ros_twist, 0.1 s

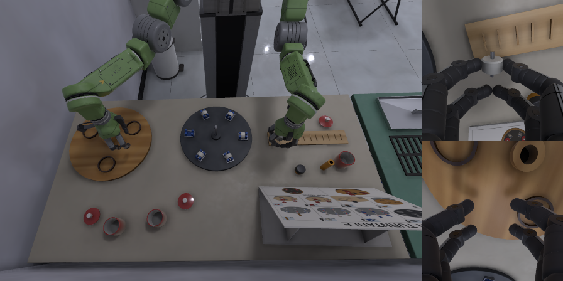R 487 -434 84, 0 0 -100, -96 -28 0, 43, tips 18 -30 147, 18 30 147, -18 29 146, -18 -30 146. L 497 170 62, 0 0 -100, 20 98 0, 21, tips 18 18 147, 18 -20 146, -18 -8 143, -18 8 143. Base. Camera 829 -74 774, -43 -3 -90, 0 100 -3

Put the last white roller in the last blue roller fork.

right_twist: {linear: {x: 0.000, y: 0.000, z: 0.000}, angular: {x: 0.00, y: 0.00, z: 0.00}}
right_gripper: {position: 0.044}
right_thumb: {thumb_x: 0.000, thumb_y: 0.000, thumb_z: 0.000}
right_index: {index_x: 0.000, index_y: 0.000, index_z: 0.000}
right_middle: {middle_x: 0.000, middle_y: 0.000, middle_z: 0.000}
right_ring: {ring_x: 0.000, ring_y: 0.000, ring_z: 0.000}
left_twist: {linear: {x: 0.067, y: -0.255, z: 0.023}, angular: {x: -0.02, y: 0.00, z: -0.96}}
left_gripper: {position: 0.007}
left_thumb: {thumb_x: 0.000, thumb_y: 0.000, thumb_z: 0.000}
left_index: {index_x: 0.000, index_y: 0.000, index_z: 0.000}
left_middle: {middle_x: 0.000, middle_y: 0.000, middle_z: 0.000}
left_ring: {ring_x: 0.000, ring_y: 0.000, ring_z: 0.000}
cmd_vel: {linear: {x: 0.000, y: 0.000}, angular: {z: 0.00}}
